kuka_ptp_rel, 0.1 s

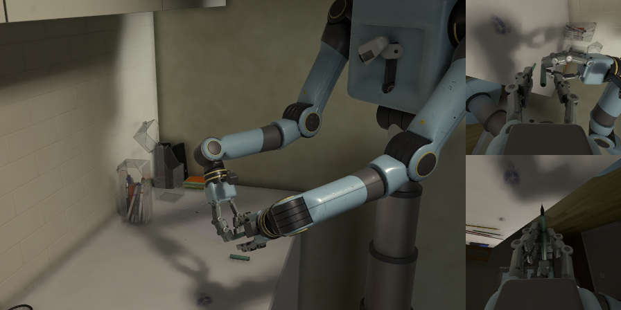R joints 27 -5 60 29 -86 91, 519 -66 167, 0 55 -83, -100 0 0, 11. L joints 29 -7 50 51 -81 -6, 520 -16 196, 0 -83 -55, 0 -55 83, 42. Torso joints 639. Camera 1078 919 755, -47 -83 -31, -87 49 0

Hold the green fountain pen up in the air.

R: GRIP(0.0)
L: PTP_REL {A1 0.06, A2 -0.01, A3 0.02, A4 -0.03, A5 -0.06, A6 0.10}
L: GRIP(1.7)
